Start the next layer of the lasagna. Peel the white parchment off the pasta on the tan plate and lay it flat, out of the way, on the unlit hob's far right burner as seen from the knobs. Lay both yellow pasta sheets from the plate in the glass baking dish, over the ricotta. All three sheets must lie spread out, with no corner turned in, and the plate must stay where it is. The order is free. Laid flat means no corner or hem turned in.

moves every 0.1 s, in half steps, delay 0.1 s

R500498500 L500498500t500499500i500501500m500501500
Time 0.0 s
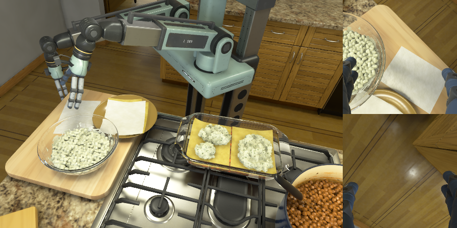C542 R373703514500600500550500413126t500425646i512574647m488574647e395640527 L414647440458588476450500587126t500575645i512426647m488426647e460600466

L506498502497510497500t500488500i500512500m500512500
L515498505491524489500
L527498507487540483500t500489500i500511500m500511500
L535498509482552477500t500492499i500511499m500511499
L539498509481560475500t500494500i500511500m500511500
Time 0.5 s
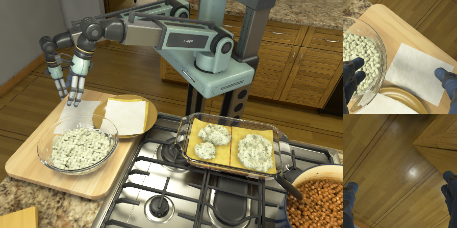C542 R373703514500600500550500413126t500425646i512574647m488574647e395639527 L416647440460589477461506592109t500564646i512438647m488438647e461600466

L539498510481564473500t500494500i500511500m500511500
L541498509481566473500t500494500i500512500m500512500
L541498509483568474500t500493500i500512500m500512500
L541498509485568474500t500492500i500512500m500512500
L541498511485568476500t500492500i500512500m500512500
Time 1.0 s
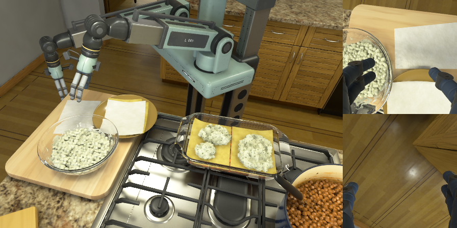C542 R373703514500600500550500413126t500425646i512574647m488574647e395639527 L425647442469593482513523596080t500553646i512456647m488456647e465598466

L541498511487568477500t500491500i500512500m500512500
L541498511487570477500t500491500i500512500m500512500
L541498509488570477500t500491500i500512500m500512500
L539498509490570478500t500489500i500512500m500512500
L539498509492570479500t500488500i500505500m500505500
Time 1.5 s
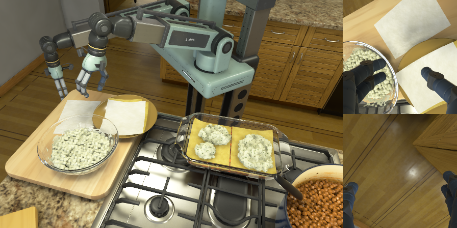C542 R373703514500600500550500413126t500425646i512574647m488574647e395639527 L434647445477596487562525574051t500540646i512473647m488473647e468597466

L539498509494570479500t500488500i500505500m500505500
L541498509494570479500t500487500
L541498511495572482500t500497499i500504499m500504499
L541500511495572482500t500489496i500510497m500510497
L541500511497572482500t500496499i500503499m500503499
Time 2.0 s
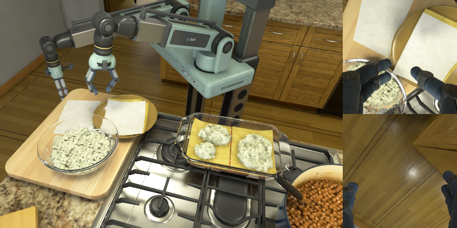C542 R373703514500600500550500413126t500425646i512574647m488574647e395639527 L442647447485598491591517537029t500525646i512479647m488479647e471595465

L541500509499572483500t500488497i500507498m500507498
L541498509501572484500t500500502i500495502m500495502
L539498510502572486500t500502502
L539498510502572486500
L537498510502566486500
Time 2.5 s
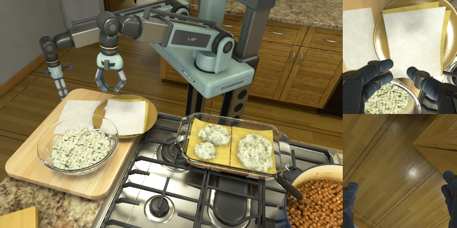C542 R373702514500600500550500413126t500425646i512574647m488574647e395639527 L452648449494600497598505480022t500520645i512481646m488481646e474595464

L531498508504556489500i500499500m500499500
L522500505502540492500
hold
hold
L502498501
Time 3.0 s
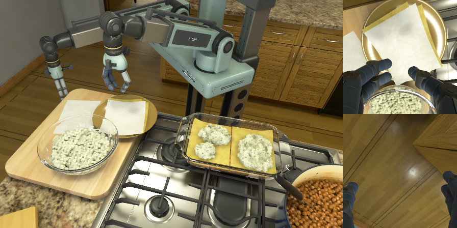C542 R373702514500600500550500413126t500425646i512574647m488574647e395639527 L457648450500600500587500450025t500521646i512480647m488480647e476595464

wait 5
L500496500
hold
hold
hold
L492528506
L482560511
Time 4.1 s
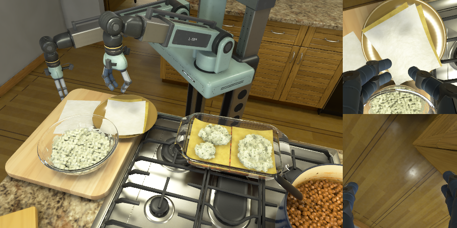C542 R373702514500600500550500413126t500425646i512574647m488574647e395639527 L457647450500600500586500450025t500521646i512480647m488480647e476595464

L477592513
L475606513
L479614512
L484614510
L492596506
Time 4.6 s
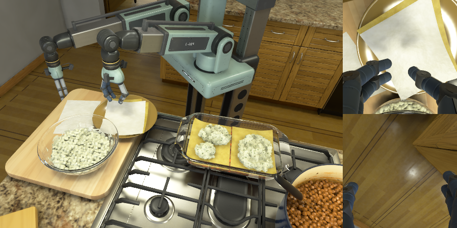C542 R373702514500600500550500413126t500425646i512574647m488574647e395639526 L453663452500600500586500450025t500521646i512480647m488480647e473609466

L497572503
L499550502
L499536502
L500530500
L500524500
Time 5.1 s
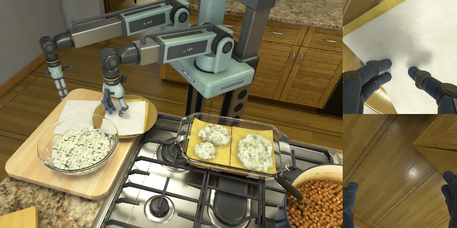C542 R373702514500600500550500413126t500425646i512574647m488574647e395639527 L451681453500600500586500450025t500521646i512480647m488480647e472622467

L500516500
hold
hold
hold
L514504494
L527502488
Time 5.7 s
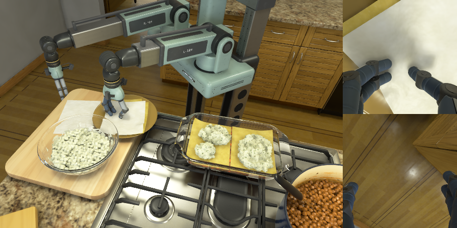C542 R373702514500600500550500413126t500425646i512574647m488574647e395640527 L451684453500600499586500450025t500522645i512480646m488480646e472624467

L536500480
L539500477
L540500475
L538500472m500501500
L536500472i500501500
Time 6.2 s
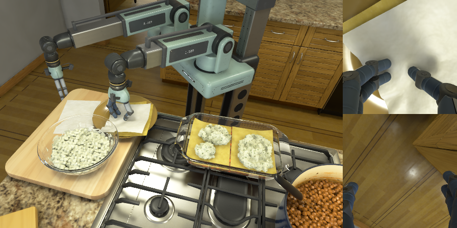C542 R373702514500600500550500413126t500425646i512574647m488574647e395640527 L457684450500600500586500450025t500521646i512479647m488479647e478624465

L533498471
L525480474t500501500i500501500
L518458476500502500500
L513442473502508501500
L513436466504516501500
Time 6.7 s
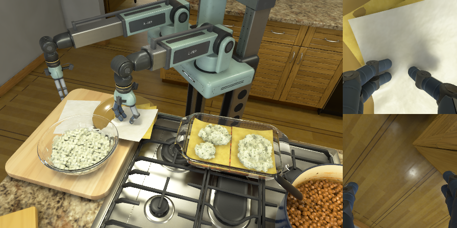C542 R373702514500600500550500413126t500425646i512574647m488574647e395639527 L463681444500600500586500449025t500522646i512480646m488480647e483622460

L512444462506528502500
L512452464509536505500
L511462466509540505500
L509468467511542506500
L509474467510542508500
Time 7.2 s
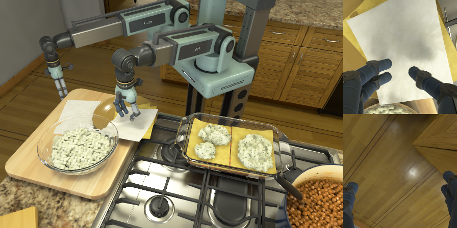C542 R373702514500600500550500413126t500425646i512574647m488574647e395639527 L466670437498600505575505434025t500522646i512480646m488480647e485613452

L509476465511542510500
L510480463511542510500
L511480459513540513500
L517484449517536514500
L520486437520532515500
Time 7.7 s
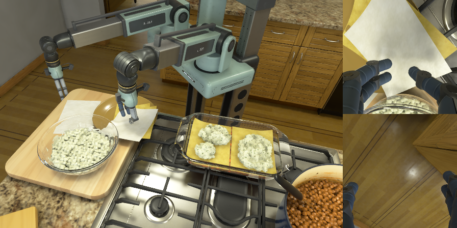C542 R373702514500600500550500413126t500425646i512574647m488574647e395639527 L468666431494599513553514416025t500522646i512480646m488480647e487610440

L527492425527522515500
L531496418529510516500
L532502420529502514500
L531502430523500512500
L521502454517500507500
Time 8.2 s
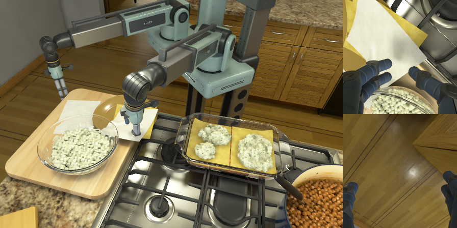C542 R373702514500600500550500413126t500425646i512574647m488574647e395639527 L473664415486593534535536414025t500522646i512480646m488480647e494611416

L511500478507500504500
hold
hold
hold
L505516504500496500500t500503500i500496500m500496500
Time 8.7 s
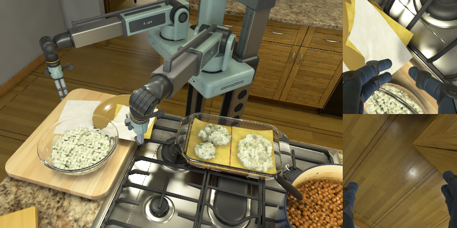C542 R373702514500600500550500413126t500425646i512574647m488574647e395639527 L476664409483590540533544416025t500522646i512480646m488480647e497612407

L510534508501494498500
L516548509501492498500
L517550512501492498500
L511542512
L503530516500496500500
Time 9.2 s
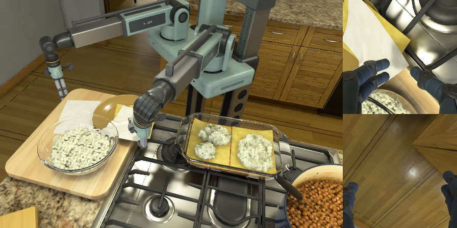C542 R373702514500600500550500413126t500425646i512574647m488574647e395639527 L478671410482590540537544418032t500525646i512476647m488476647e500618409

L496518520
L491510522
L493504517
hold
L499498504
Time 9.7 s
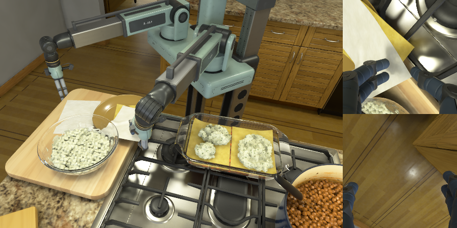C542 R373702514500600500550500413126t500425646i512574647m488574647e395639527 L477676414481590539538544419032t500525646i512476647m488476647e500622412

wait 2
Lt500495500i500505500m500505500
hold
Lt500495500i500505500m500505500
Lt500495500i500505500m500505500
Lt500495500i500505500m500505500
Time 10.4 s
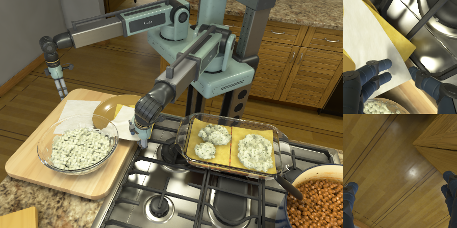C542 R373702514500600500550500413126t500425646i512574647m488574647e395639527 L477676414481590539538544419024t500521646i512480647m488480647e500622413

Lt500495500i500505500m500505500
Lt500495500i500505500m500505500
Lt500495500i500505500m500505500
Lt500495500i500505500m500505500
Lt500495500i500505500m500505500
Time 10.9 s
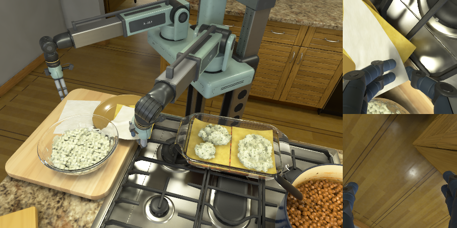C542 R373702514500600500550500413126t500425646i512574647m488574647e395639527 L477676414481590539538544419010t500513646i512487647m488487647e500622413

Lt500495500i500505500m500505500
Lt500495500i500505500m500506500
Lt500495500i500505500m500506500
Lt500495500i500505500m500506500
Lt500493499i500506500m500508499
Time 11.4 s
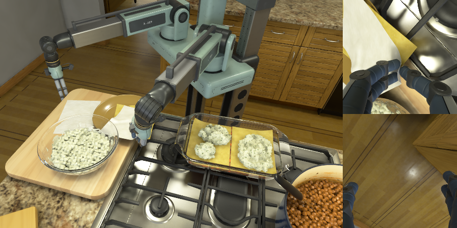C542 R373702514500600500550500413126t500425646i512574647m488574647e395639527 L477676414481590539538544419000t500508646i512493647m488492648e500622413

Lt500496498i500502499m500505498
Lt500491496i500506497m500509496
Lt500486493i500510495m500512494
Lt500484493i500512495m500514494
hold
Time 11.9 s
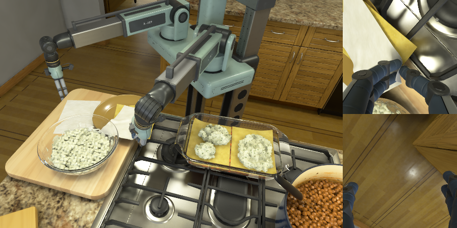C542 R373702514500600500550500413126t500425646i512574647m488574647e395639527 L477676414481590539538544419000t500507647i512495647m488493648e500622413

L497488503
L489468507i500511495
L481450513
L475442519
L472440529500498500500
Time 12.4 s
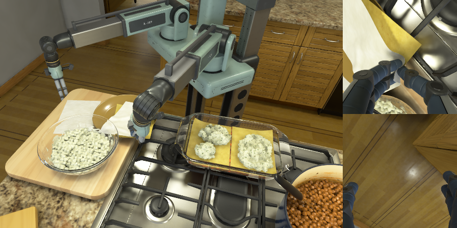C542 R373702514500600500550500413126t500425646i512574647m488574647e395639527 L476673415481590539538544419000t500505646i512496647m488494648e498619414

L470438541502496501500
L468438553502490501500
L468442561502486501500
L466446567502480501500
L465448569501478503500
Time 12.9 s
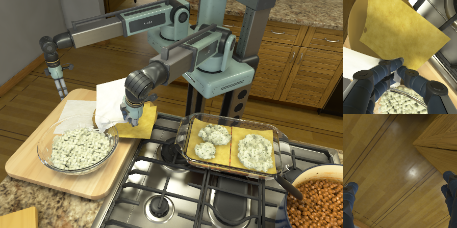C542 R373702514500600500550500413126t500425646i512574647m488574647e395639526 L469659424479590539542544421000t500505646i512496647m488494648e494609421

L468450567501476503500
L469450564503476503500
L475450559501476503500
L478450554501476503500
L481452551500478500500
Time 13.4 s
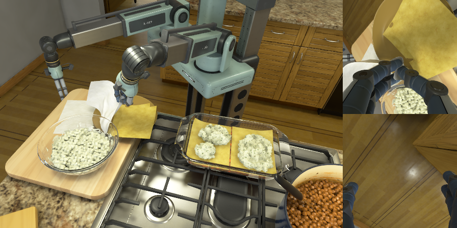C542 R373703514500600500550500413126t500425646i512574647m488574647e395639527 L462649437472589536554545429000t500505646i512496647m488496648e493601435

L486454544501480498500
L491456539497482495500
L499456535494486494500
L505460531490488491500
L510460528487490489500
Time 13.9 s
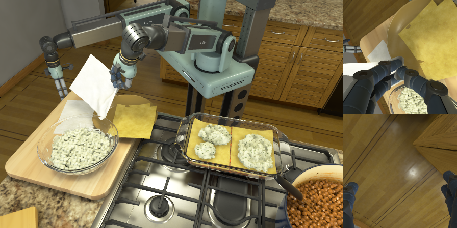C542 R373702514500600500550500413126t500425646i512574647m488574647e395640527 L459640446469590530564544437000t500505646i512496647m488496648e493593447

L510470520489492490500
L506482513
hold
hold
L500498500
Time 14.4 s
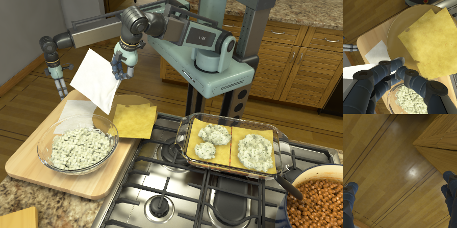C542 R373702514500600500550500413126t500425646i512574647m488574647e395639527 L461634450473594522570535438000t500505646i512496647m488497648e492588454

hold
hold
L506476489490496499500
L514452477477490499500
L521436463469484498500
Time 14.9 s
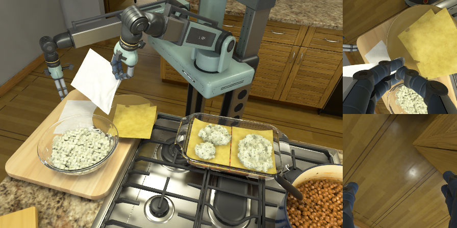C542 R373703514500600500550500413126t500425646i512574647m488574647e395639527 L461634450473594521571534438000t500505646i512496647m488497648e492587454

L526434452464480501500
L532444435460478502500
L539454418457476503500
L544464403456476505500
L545472395458476505500
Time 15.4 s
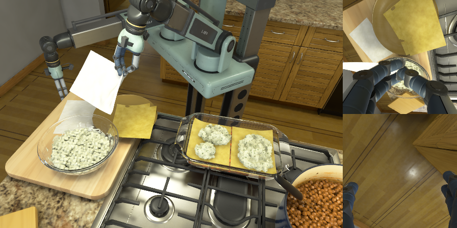C542 R373702514500600500550500413126t500425646i512574647m488574647e395639527 L466622438472596492579519442000t500504646i512496647m488497647e498577458

L544478390460478506500
L545484388462478507500
L545490388465478505500
L544494390467476506500
L541496392467476504500
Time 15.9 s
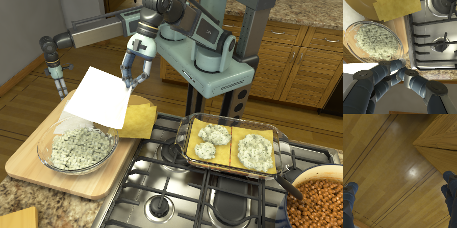C542 R373702514500600500550500413126t500425646i512574647m488574647e395639527 L476617414472588461588507452000t500504646i512495647m488497647e505577454

L541496392469476505500
L541498392469478505500
L541498393471478505500
L537500405475480505500
L530500421480484504500
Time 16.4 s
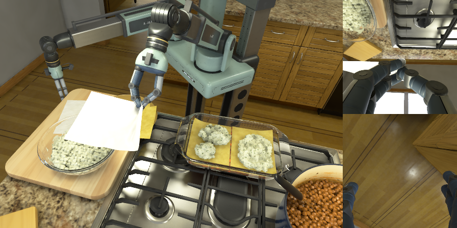C542 R373702514500600500550500413126t500425646i512574647m488574647e395639527 L485617390477576439594501466000t500504646i512495647m488497647e510582446

L518500451487490502500
hold
L504498495
hold
hold
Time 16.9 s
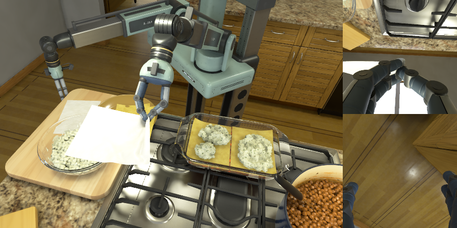C542 R373702514500600500550500413126t500425646i512574647m488574647e395639527 L489617379481570431596500473000t500504646i512495647m488497647e511585441

L500498500
hold
L500506500500492500500
L499520502503478499500
L501536503503462499500
L503550503503448499500
L505562504501440498500
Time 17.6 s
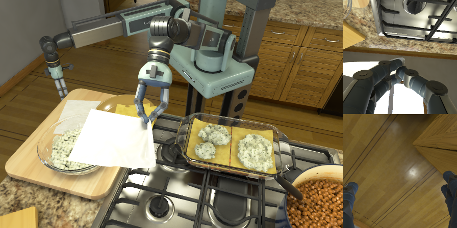C542 R373702514500600500550500413126t500425646i512574647m488574647e395639527 L489619379486570430598500480000t500504646i512495647m488497647e508587442

L505572504500436500500
L505582504500436500500
L508590502499436502500
L510596503501436503500
L512600502503436503500
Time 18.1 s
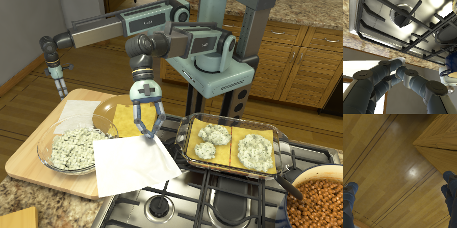C542 R373702514500600500550500413126t500425646i512574647m488574647e395639526 L492635380520571432596500528000t500504646i512495647m488497647e494600440

L512602502505440504500
L512604502504444501500
L510600501504456501500
L508588502504470501500
L503572503503482503500
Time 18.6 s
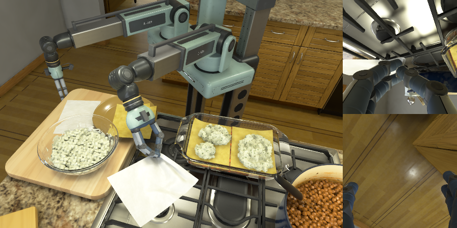C542 R373702514500600500550500413126t500425646i512574647m488574647e395639527 L495657380545572448576500565000t500504646i512495647m488497647e483616432

L501558503503490503500
L499550502501494504500
L497548503501494503500
L496548505503496503500
L496546505
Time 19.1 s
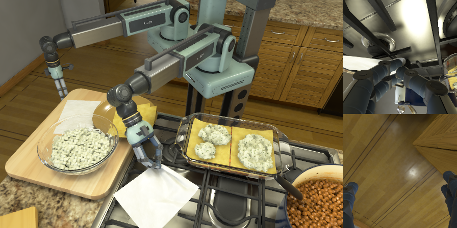C542 R373702514500600500550500413126t500425646i512574647m488574647e395639527 L495670381548574453570500572000t500504646i512495647m488498647e481626429

L497536503503498503500
L499522504
hold
hold
hold
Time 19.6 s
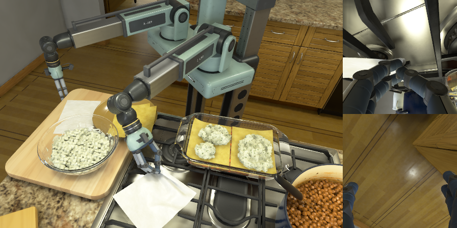C542 R373702514500600500550500413126t500425646i512574647m488574647e395639527 L494678382548575455568500573000t500504646i512495647m488497647e481632428

L500498500
hold
hold
L513492494
L523490488
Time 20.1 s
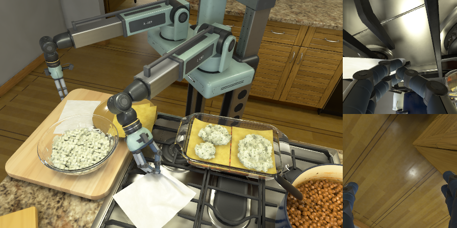C542 R373702514500600500550500413126t500425646i512574647m488574647e395639527 L494678381548576455568500573000t500504646i512495647m488497647e481632428

L530496486
L527504488
L520508492
hold
hold
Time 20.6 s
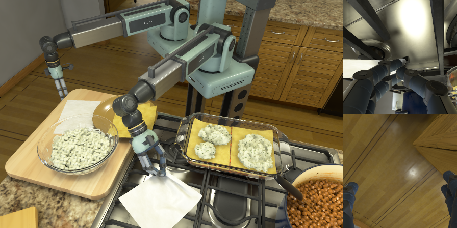C542 R373702514500600500550500413126t500425646i512574647m488574647e395639527 L499678379548576455568500573000t500504646i512495647m488497647e485632427

hold
hold
hold
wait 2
Lt500492495i500507496m500506497
Lt500505498i500495499m500493499
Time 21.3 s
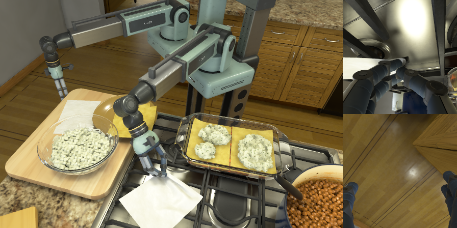C542 R373702514500600500550500413126t500425646i512574647m488574647e395639527 L499679379548576455568500573000t500504646i512495647m488497647e485632426

Lt500519499i500482499m500482499
Lt500522500i500480500m500478500
Lt500520500i500481500m500480500
Lt500510500i500490500m500489500
Lm500495500
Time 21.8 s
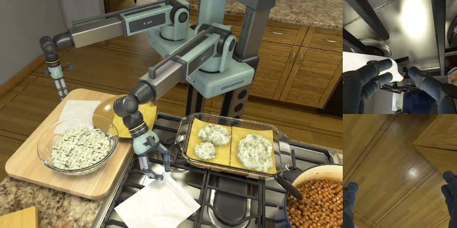C542 R373702514500600500550500413126t500425646i512574647m488574647e395639527 L499679379548576455568500573023t500521645i512480646m488482646e485632426

Li500499500
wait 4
L499498502
L497498503
hold
L496496505
L496496505
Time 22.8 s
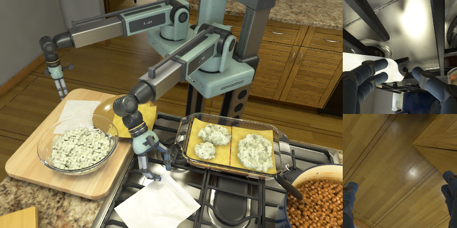C542 R373702514500600500550500413126t500425646i512574647m488574647e395639527 L499679379548576455568500573037t500528645i512474646m488474646e485632427

L494496504
L491494510
L486490517
L482482524
L483474526
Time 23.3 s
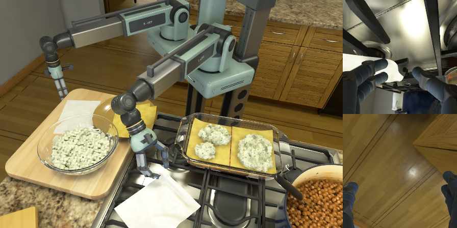C542 R373702514500600500550500413126t500425646i512574647m488574647e395639527 L497678381548576455568500573037t500528645i512474646m488474646e483631428

L485460527500498506500
L489444526501494517500
L498432525503488528500
L506430521505484535500
L510438516505482535500
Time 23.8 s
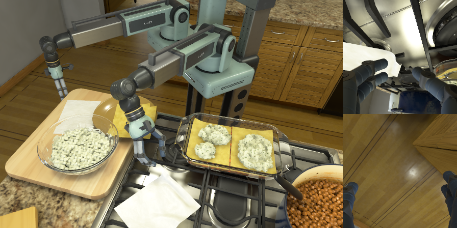C542 R373703514500600500550500413126t500425646i512574647m488574647e395639526 L495668386541581458565507576037t500528645i512474646m488474646e484622432

L511450510505484531500
L508466507504488520500
L505480504503494511500
hold
hold
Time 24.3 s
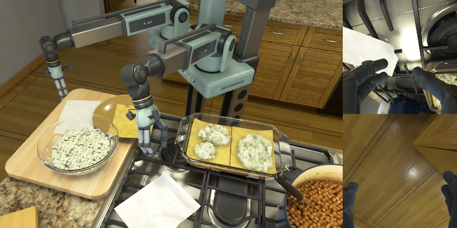C542 R373702514500600500550500413126t500425646i512574647m488574647e395639527 L496660389530588464556515582037t500528645i512474646m488474646e492611431

hold
L492498518499486508500t500495500i500505500m500504500
L484496537499470516500
L473494557496454524500m500504500
L470492566497446528500t500497500
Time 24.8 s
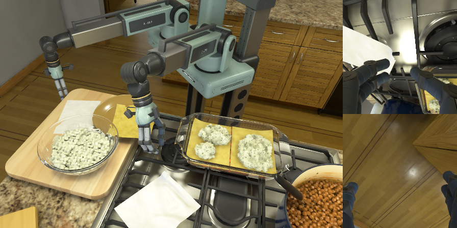C542 R373702514500600500550500413126t500425646i512574647m488574647e395639527 L494660392528590466546518587030t500524645i512477646m488477646e492610432

L468492574496440530500t500501500i500499500m500499500
L467490576498438531500t500500501i500500501m500501500
L467490576498436531500t500500501i500500501
L465492575499434529500t500499500i500501500m500501500
L467492576501434528500
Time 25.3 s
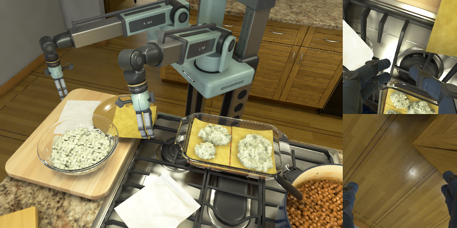C542 R373702514500600500550500413126t500425646i512574647m488574647e395639526 L487658407521594475500526597028t500523646i512478647m488478646e490607441

L467492576502434526500
L466492577503434524500
L465492575505434525500
L465492575505432523500
L467490576506432521500
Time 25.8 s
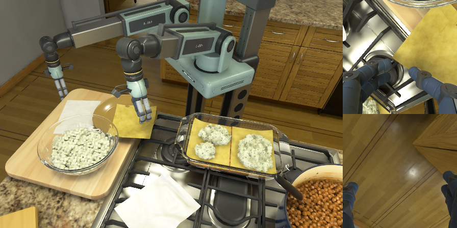C542 R373702514500600500550500413126t500425646i512574647m488574647e395639527 L480657422514598483455521587026t500522645i512479647m488479646e489604450

L467492576508432520500
L467492576509432518500
L465492575512432516500
L466492573512434514500
L471492564511440512500
